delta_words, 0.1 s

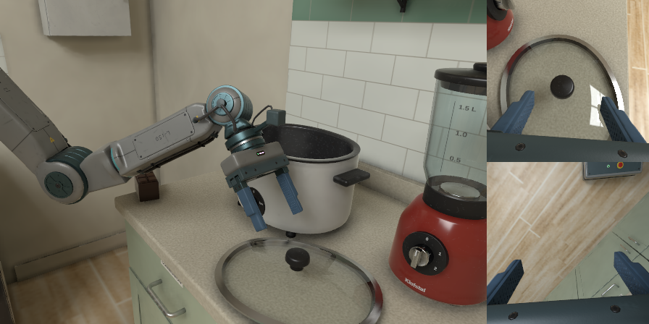R -311 50 33, 0 100 0, 13 0 99, 110. L 68 304 540, 42 77 -47, -75 1 -66, 80. Camera 1326, 1 36 93, 100 -3 0

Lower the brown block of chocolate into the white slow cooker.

R away 1 tipaway 0 L left 54 up 14 away 40 tipaway 3 cw 3 tipleft 3
